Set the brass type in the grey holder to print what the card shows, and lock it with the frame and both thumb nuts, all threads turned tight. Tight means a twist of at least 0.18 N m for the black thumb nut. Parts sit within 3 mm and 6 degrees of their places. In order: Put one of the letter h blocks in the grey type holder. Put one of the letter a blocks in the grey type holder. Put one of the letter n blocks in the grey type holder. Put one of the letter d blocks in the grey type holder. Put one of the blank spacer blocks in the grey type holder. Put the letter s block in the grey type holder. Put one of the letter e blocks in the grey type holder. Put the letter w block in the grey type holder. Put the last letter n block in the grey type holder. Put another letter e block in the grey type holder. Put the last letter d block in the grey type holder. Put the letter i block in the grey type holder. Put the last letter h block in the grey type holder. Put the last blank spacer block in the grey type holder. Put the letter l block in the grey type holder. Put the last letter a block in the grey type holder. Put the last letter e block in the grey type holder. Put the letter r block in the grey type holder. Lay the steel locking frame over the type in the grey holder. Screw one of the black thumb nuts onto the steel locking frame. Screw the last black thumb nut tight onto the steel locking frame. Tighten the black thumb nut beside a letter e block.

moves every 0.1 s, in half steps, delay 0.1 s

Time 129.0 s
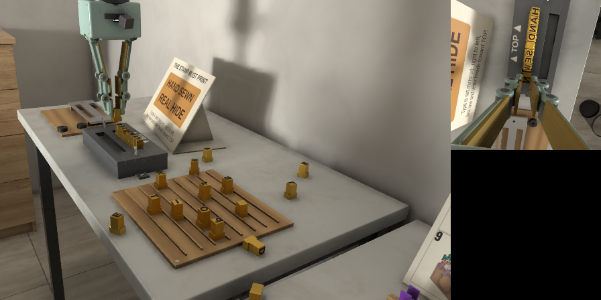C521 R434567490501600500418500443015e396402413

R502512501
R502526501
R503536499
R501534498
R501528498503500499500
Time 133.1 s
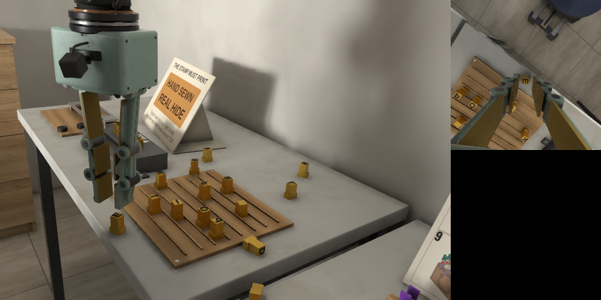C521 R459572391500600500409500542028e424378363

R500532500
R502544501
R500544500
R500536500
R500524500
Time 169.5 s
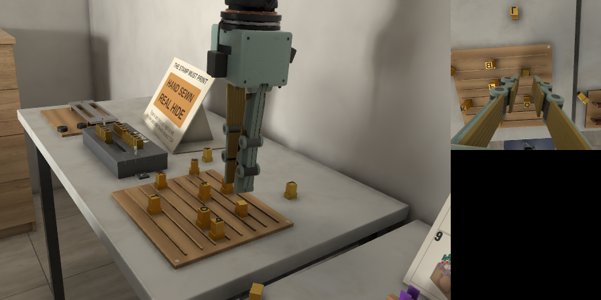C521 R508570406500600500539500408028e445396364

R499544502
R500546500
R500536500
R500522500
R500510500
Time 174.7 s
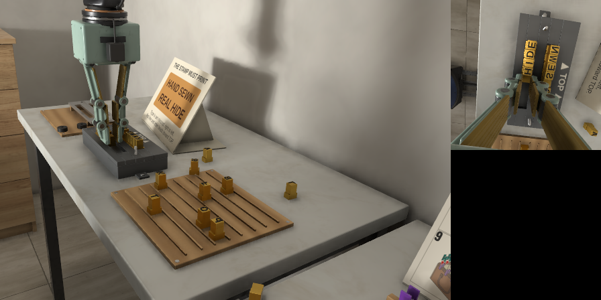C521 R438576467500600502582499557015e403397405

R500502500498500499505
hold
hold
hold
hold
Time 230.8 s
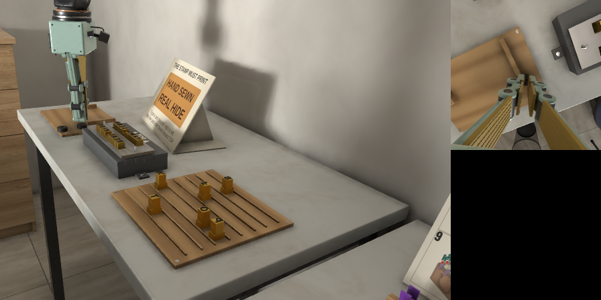C521 R404579514500600500508500400015e379416429

R495480496500452500500
R495484496498458499500
R496490498498470499500
R496494500499482502500
R498496499499492502500
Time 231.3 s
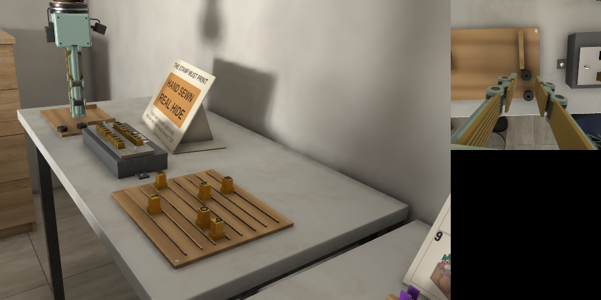C521 R403575513500600500544500410038e378413428

hold
R500500500500500500500
hold
R502502501
R502512501
R502522501
R502534501
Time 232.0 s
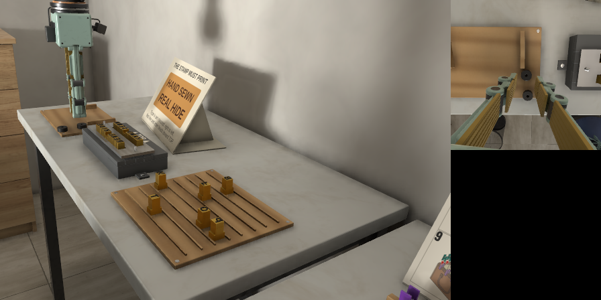C521 R403576513500600500546500411038e378413428

R503536499
R502530501
R502518501
hold
hold
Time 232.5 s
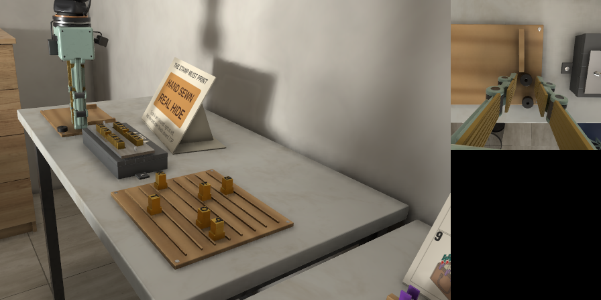C521 R404583513500600500546500411038e380418431

hold
R500500500500500500462
hold
hold
hold
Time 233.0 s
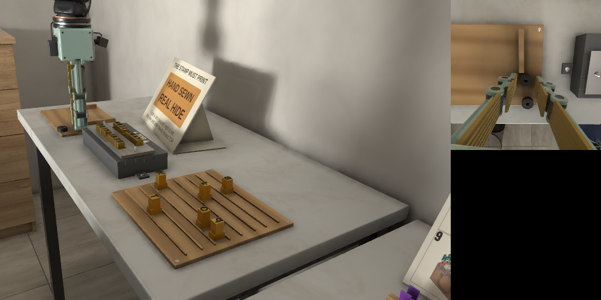C521 R404584513500600500546500411034e380418431

hold
hold
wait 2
R500484500
R500464500500498500500
R504436495500488500500
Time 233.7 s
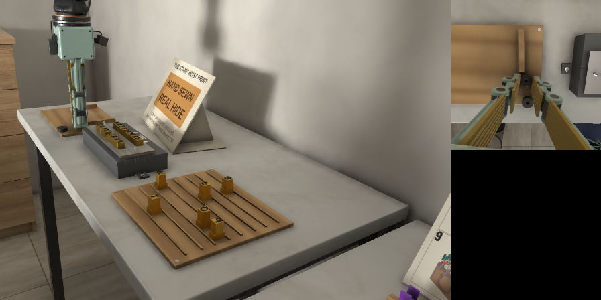C521 R404582513500600500546500411025e379418430

R513422490500474500500
R523436477498454499500
R533464469497434501500
R537490466497426501500
R537496466497426501500
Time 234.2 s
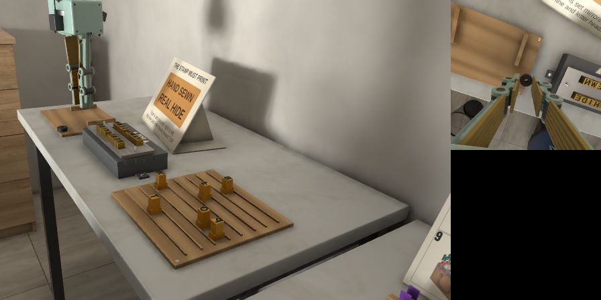C521 R410567508500600501578500437025e381406422

R534502467498428499500
R534500467498428499500
R535500465498426499500
R537500466498424499500
R536500468500428500500
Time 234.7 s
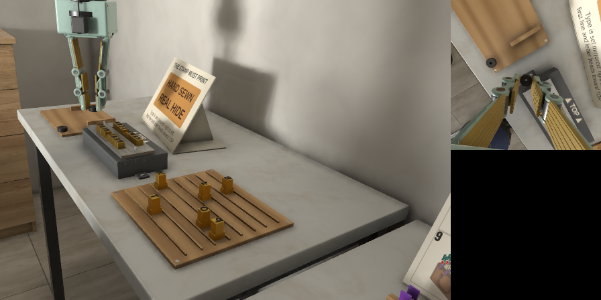C521 R419567499500600500600500502025e387403418

R533500471498434499500
R527504473498444499500
R521508481498456499500
R515512485501470498500
R508514492501484498500
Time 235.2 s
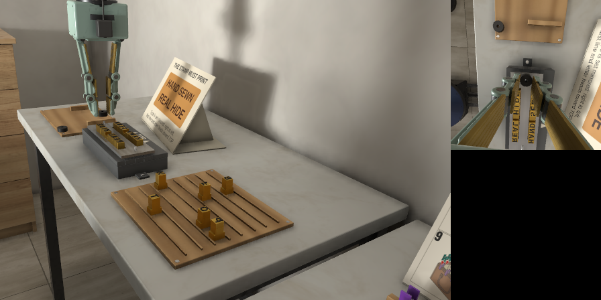C521 R427568492500600500585500553025e392402414

R503512497
R500506500498498499500
hold
R500498500
hold
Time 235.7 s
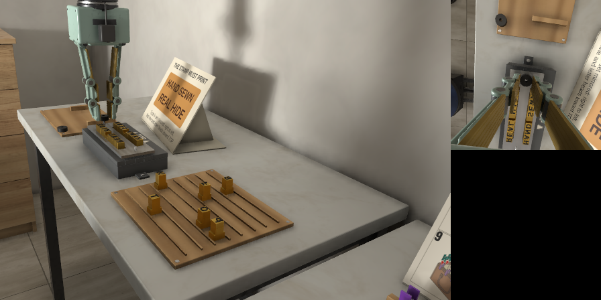C521 R427570491500600499582500557025e393402415

hold
R500508500
R500514500
R500516500
R500512500
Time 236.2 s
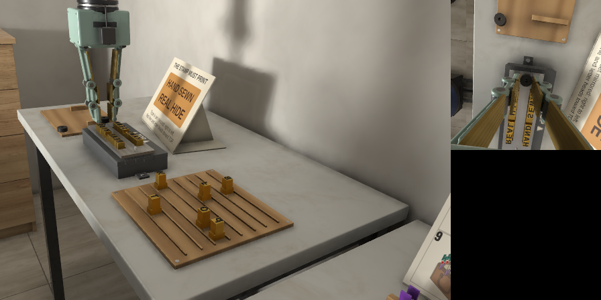C521 R427572491500600499582500557025e393403415

hold
hold
R503506499502500501510
R503508503
R492508518
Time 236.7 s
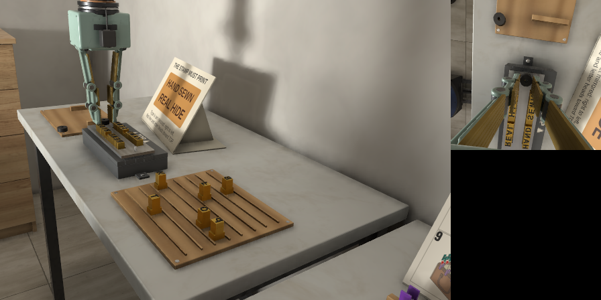C521 R427573491500600500582500557025e394404416

R478506534
R477500523
R488498501501498498492
R506500476
R520500465500500500500
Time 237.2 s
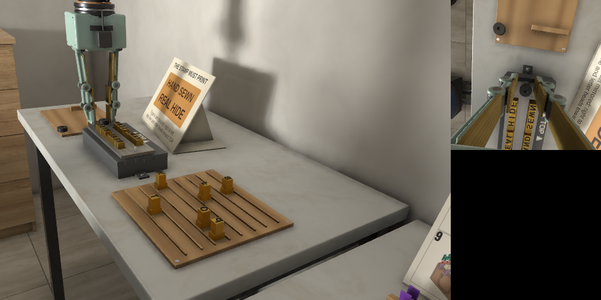C521 R424574495500600500582500558030e391406418

R522500475
R512500497
R493500521
R478500534
R478500525
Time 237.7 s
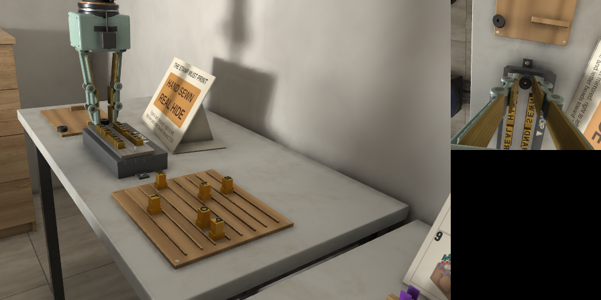C521 R426574494500600500582501557028e393405417

R488500503
R505500478
R521500463
R523500473
R511500494
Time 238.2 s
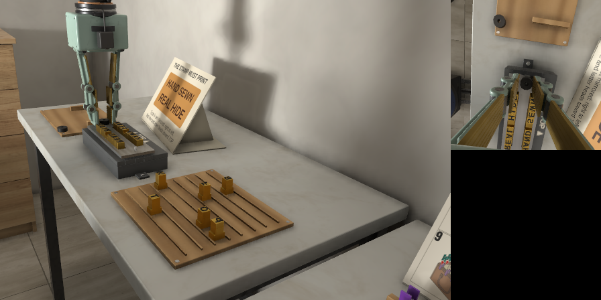C521 R427574491501600501582499558028e393405417

R493500521
R478498534
R478500525
R488500503
R508500477
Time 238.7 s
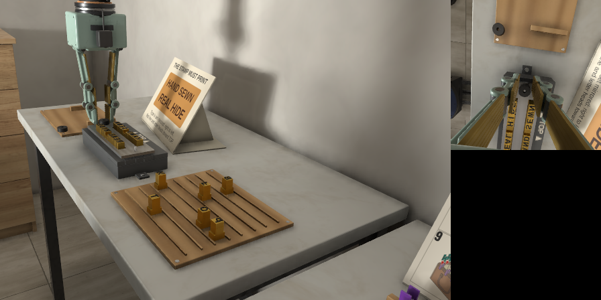C521 R424574496500600499582500557027e391406419

R521500463
R521500472
R511500496
R495500522
R481500533
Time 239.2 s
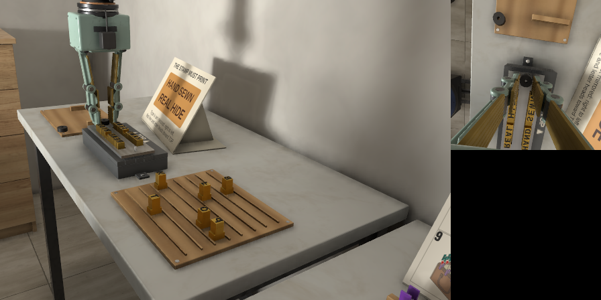C521 R427574492500600500582500557028e394404416

R478500525
R488500503
R505500478
R521500463
R521500472
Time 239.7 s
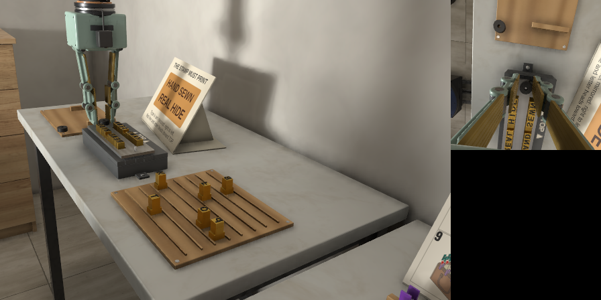C521 R425574493501600500582500558028e392406418

R511500494
R495500522
R480500535
R478500525
R488500503
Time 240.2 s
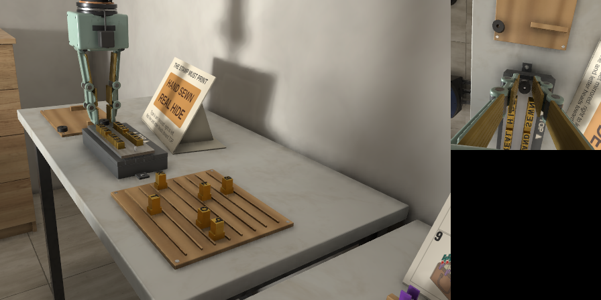C521 R425574496500600499582500557028e392406418

R506500476
R521502463
R521502472
R511500496
R495500522
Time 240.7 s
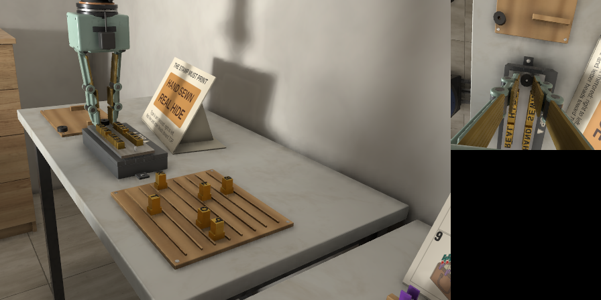C521 R427574491500600501582499557027e393404416

R480500535
R478500525
R488500503
R507500479
R522500466
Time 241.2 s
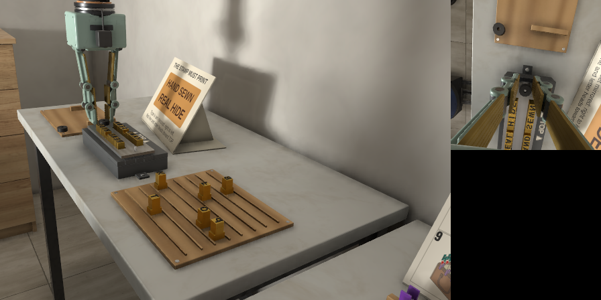C521 R424574495500600500582500557028e391406419

R519500471
hold
R501500498
hold
hold
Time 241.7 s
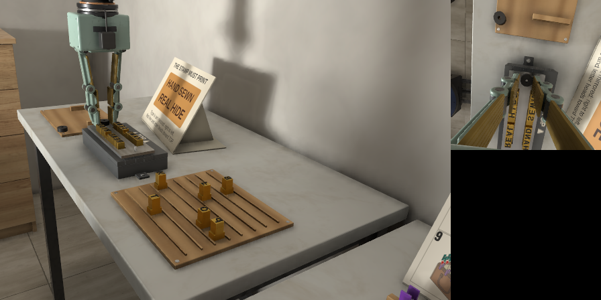C521 R427574491500600500582500557028e394404416

R504500502
R504500506
R491500520
R478500534
R478500525
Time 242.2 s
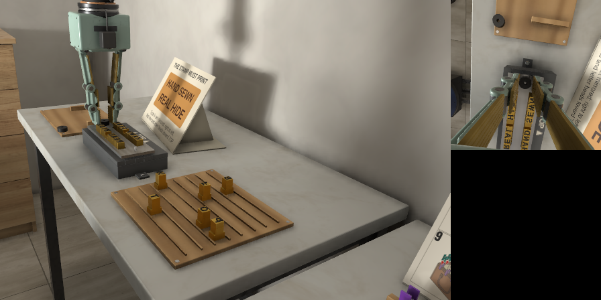C521 R426574493500600500582500557028e393405417

R488500503
R505500478
R520500465
R520500474
R511500496
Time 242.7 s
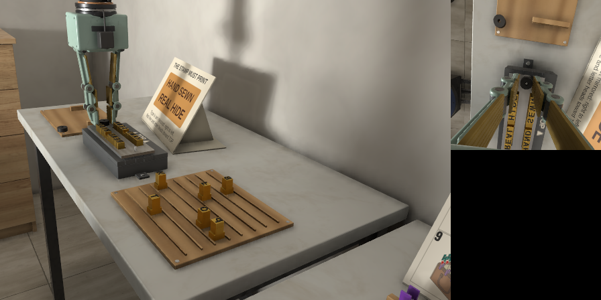C521 R427574491501600501582499558028e393404417

R495500522
R481500533
R478500525
R488500503
R505500478
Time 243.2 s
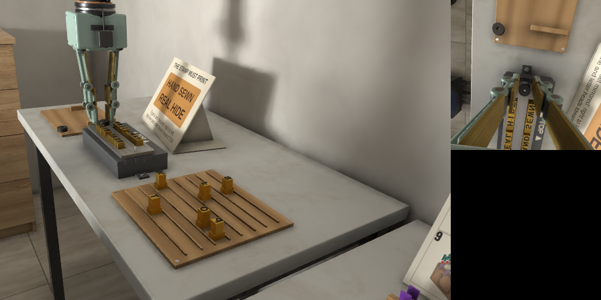C521 R424574496500600499582500557027e391406418

R520502465
R521500472
R513500495
R495500522
R478500534
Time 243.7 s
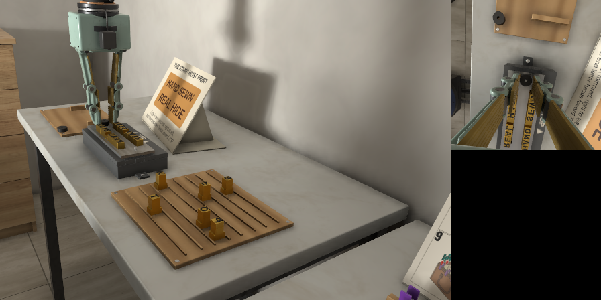C521 R427574492500600500582500557028e394404416

R478500525
R488500501
R505502478
R520502465
R521500472
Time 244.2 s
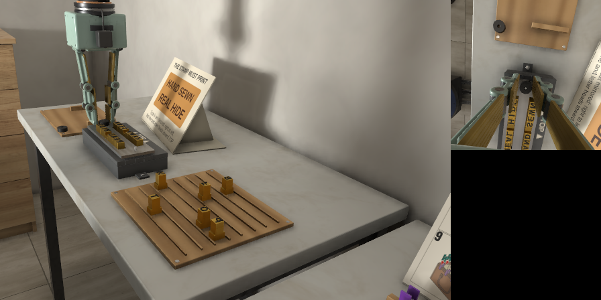C521 R425574493501600500582499558028e392405418

R511500494
R495500522
R480500535
R478500525
R488500503
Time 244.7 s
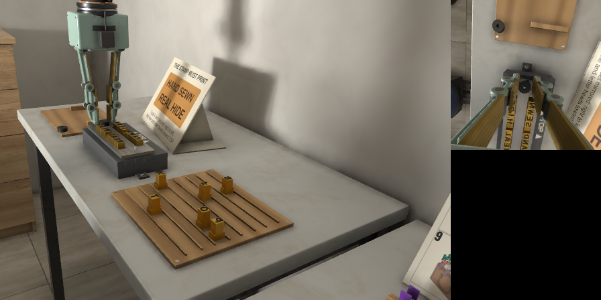C521 R425574496500600499582501557028e392406418

R505500478
R520500465
R521500472
R513500495
R495500522
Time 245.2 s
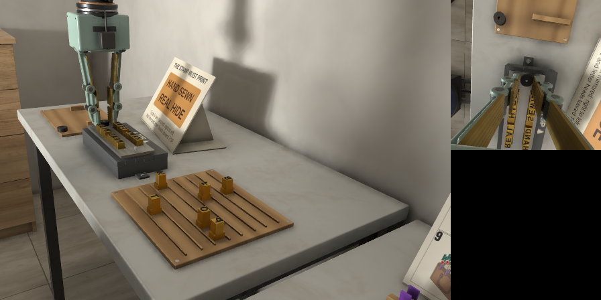C521 R427574491500600501582500557027e393404416

R478500534
R478500525
R488500503
R506500476
R520500465
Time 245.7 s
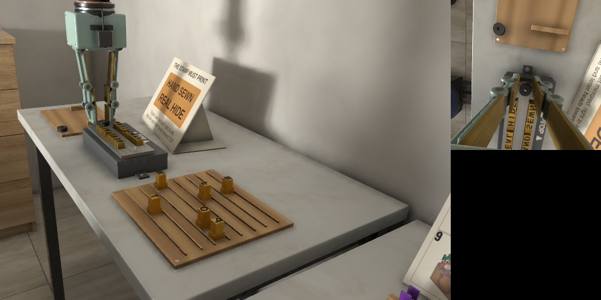C521 R424574495500600499582500557028e391406419

R521500472
R511500494
R495500522
R480500535
R478502525
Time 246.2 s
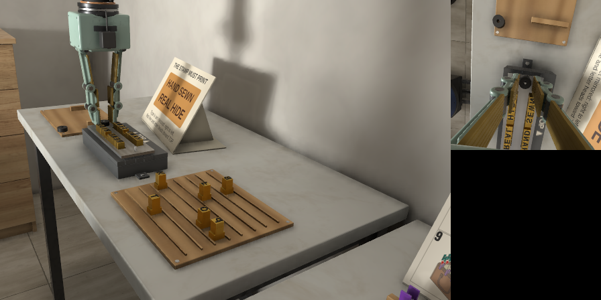C521 R426574494500600500582500557028e393405417

R488500503
R507500479
R522500466
R519500471
R507500488
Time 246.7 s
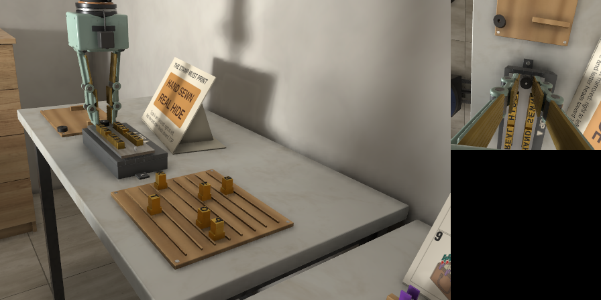C521 R427574492500600500582499557027e393405417

hold
hold
R500486500
R497474501500500500510
R481468509500498500500
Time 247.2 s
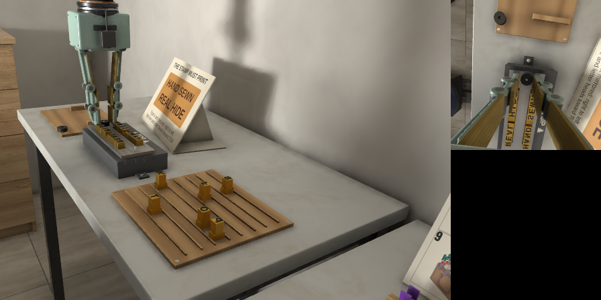C521 R427572491500600500582500557027e393404416

R458474516500494500500
R427488531498490499500
R405494543498488499500
R398504547500488500500
R408512540499490502500
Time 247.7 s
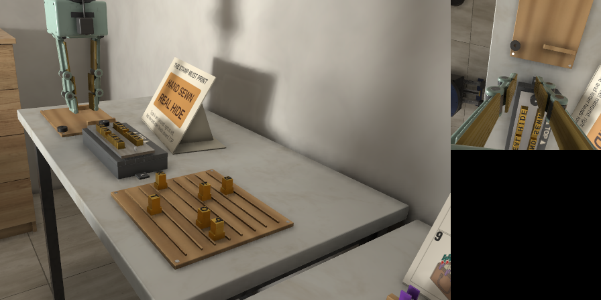C521 R410568499501600500577499563038e384401417

R427520531501492503500
R446526524501492503500
R470522513
R489518506
R497512501
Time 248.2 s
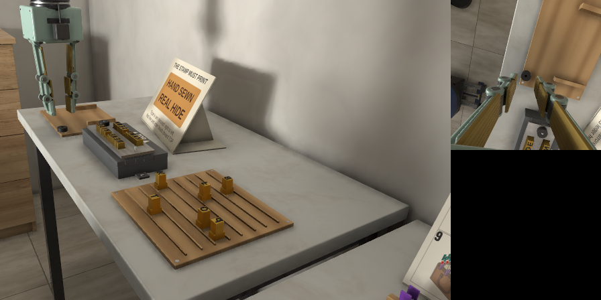C521 R395573505501600499573500568038e373405424

R500506500
hold
hold
R500512500500498500500
R500526500
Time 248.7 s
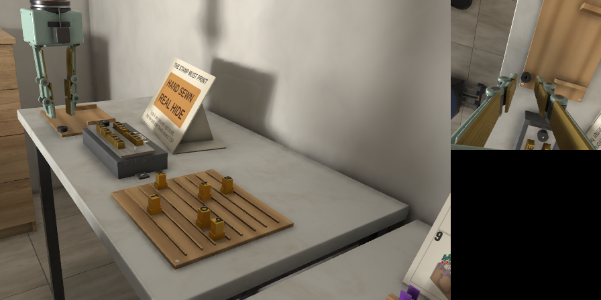C521 R395574505500600500573500568038e374406424

R500538500500498500500
R500538500500496500500
R502532501
R500522500
R500508500
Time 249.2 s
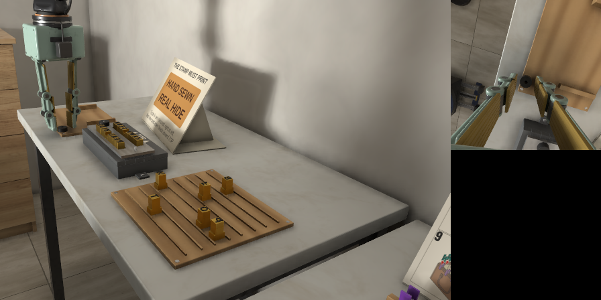C521 R395583505500600499571501570038e374412428

hold
hold
R500500500500500500462
hold
R500500500
hold
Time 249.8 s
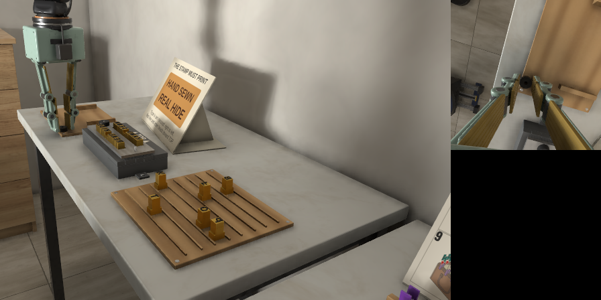C521 R395584506500600500571500570025e375412428

hold
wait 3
R500482500
R503460497
R516432483
R535422470500502500500
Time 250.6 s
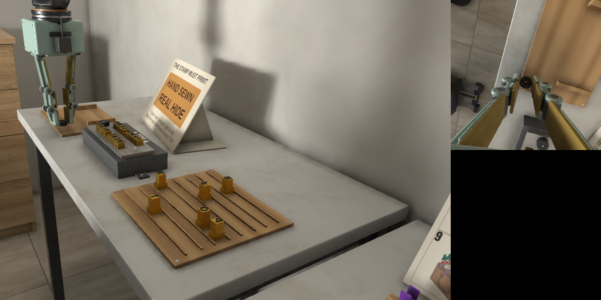C521 R395578505500600500571500570025e374410427

R561438446499506502500
R582468427497508501500
R595492417497508501500
R596496415497508501500
R594500415496508498500
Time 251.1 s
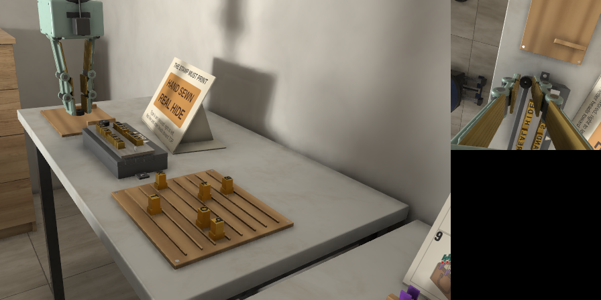C521 R415567488499600501575500566025e384396413

R594500415496508498500
R594502415496508498500
R593502417496506498500
R589502421497506497500
R582500427497506497500
